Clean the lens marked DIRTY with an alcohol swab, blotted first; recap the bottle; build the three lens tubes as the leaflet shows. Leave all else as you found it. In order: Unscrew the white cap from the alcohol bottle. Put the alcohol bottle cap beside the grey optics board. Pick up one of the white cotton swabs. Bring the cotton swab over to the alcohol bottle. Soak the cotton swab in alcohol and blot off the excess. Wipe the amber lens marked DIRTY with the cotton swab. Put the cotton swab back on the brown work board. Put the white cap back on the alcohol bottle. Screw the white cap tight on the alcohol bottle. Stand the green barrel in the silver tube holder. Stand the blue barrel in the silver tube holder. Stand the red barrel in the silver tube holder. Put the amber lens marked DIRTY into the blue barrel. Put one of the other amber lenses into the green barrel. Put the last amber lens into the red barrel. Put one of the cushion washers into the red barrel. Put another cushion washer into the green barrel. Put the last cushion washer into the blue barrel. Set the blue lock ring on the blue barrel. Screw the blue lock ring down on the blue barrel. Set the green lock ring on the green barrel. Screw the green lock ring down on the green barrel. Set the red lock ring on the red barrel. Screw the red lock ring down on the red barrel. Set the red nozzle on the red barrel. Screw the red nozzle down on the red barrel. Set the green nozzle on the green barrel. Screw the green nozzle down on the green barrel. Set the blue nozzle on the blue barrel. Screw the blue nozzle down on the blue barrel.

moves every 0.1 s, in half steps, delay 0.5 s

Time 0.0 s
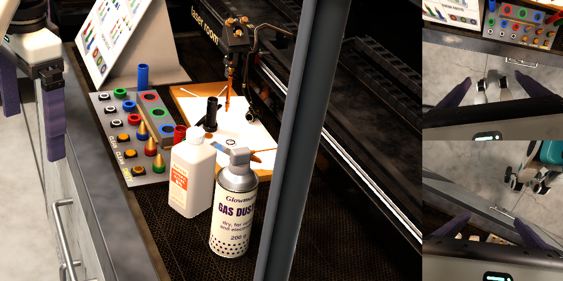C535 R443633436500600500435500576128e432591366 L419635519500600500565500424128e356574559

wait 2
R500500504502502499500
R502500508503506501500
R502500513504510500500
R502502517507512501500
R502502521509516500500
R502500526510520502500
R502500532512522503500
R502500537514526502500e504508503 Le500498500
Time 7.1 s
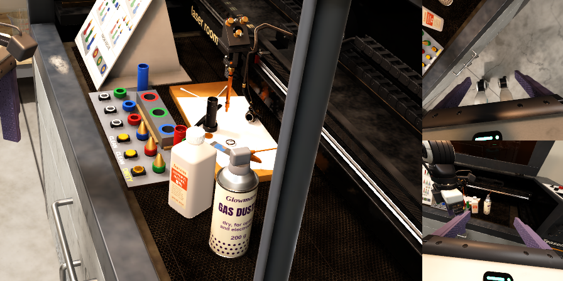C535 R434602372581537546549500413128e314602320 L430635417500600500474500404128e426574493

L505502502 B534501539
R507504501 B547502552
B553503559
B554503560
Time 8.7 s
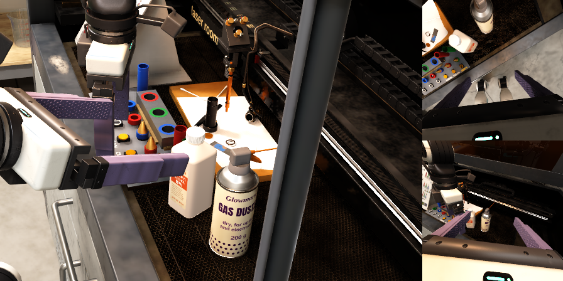C535 R487602394568537563569500427128e382603314 L472635437500600500497500400128e451574508

hold
R500502500 L500502500
R500514500e500514500 L500514500e500514500
R500528500e500530500 L500528500e500530500
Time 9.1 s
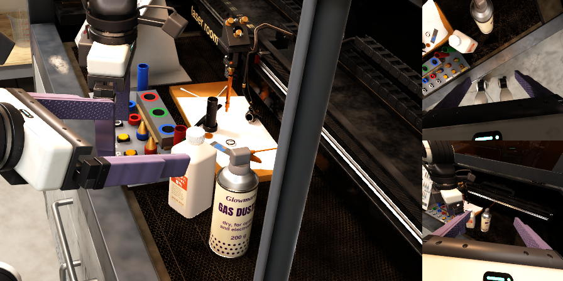C535 R487602394568537564569500427128e382603314 L472635436500600500497500400128e451574508

R500538500e500540500 L500538500e500538500
R500534500e500538500 L500534500e500534500
R500522500e500526500 L500522500e500524500
hold
hold
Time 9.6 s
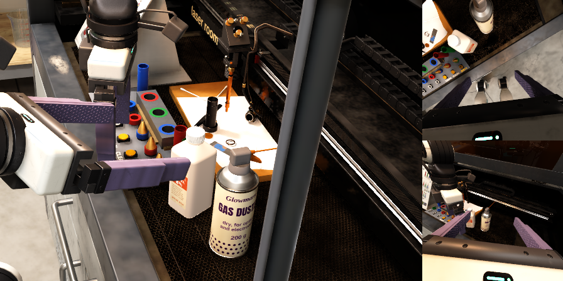C535 R487604394568537564569500427128e382604314 L472638436500600500497500400128e452576508

hold
hold
L515500513500506500484
L535496530500514500460
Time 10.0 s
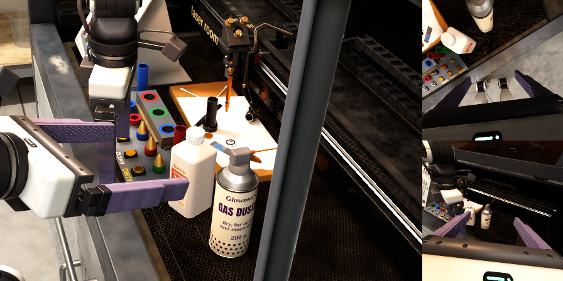C535 R487610394568537564569500427128e382611314 L472644436500600500497500400128e452583508

L560492551500518500460
L581490565500522500460
L589490572500522500460
L588490571500522500460
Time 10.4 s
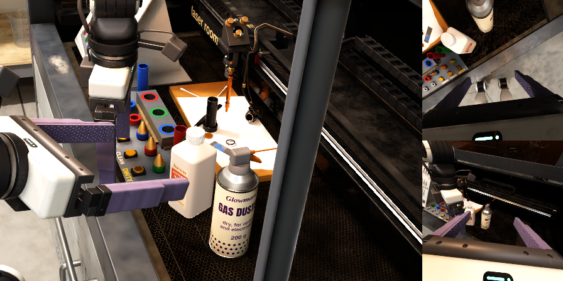C535 R487610394568537564569500427128e382611314 L473644437500600500497500400128e452583508

L570490557502518499500
L549494541501512497500
L530496525501508497500
L520498514502506499500
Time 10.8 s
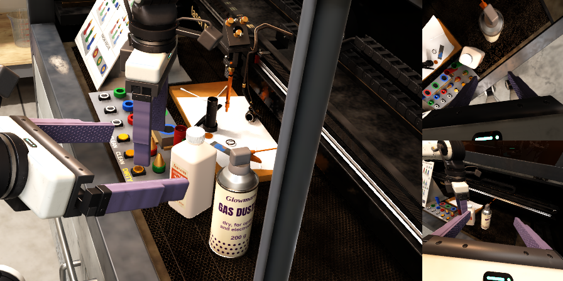C535 R487610394568537564569500427128e382611314 L487642448500600500482500402088e452584513

L512498505
L505500502
L501500502499500498500
L501500502
